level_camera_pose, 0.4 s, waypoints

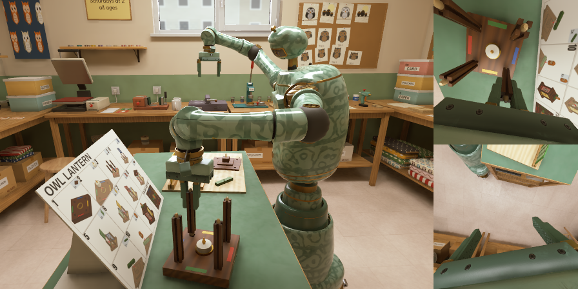R -43 85 1541, -1 100 -2, -88 -2 -48, 110. L -69 356 597, -1 100 0, -97 -1 24, 17. Base. Camera 481, 0 31 95, 100 0 0
R489521635499600498412498452110 L483589399499600500403499524017 B500500500

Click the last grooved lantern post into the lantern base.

L483593399499600500403499524000
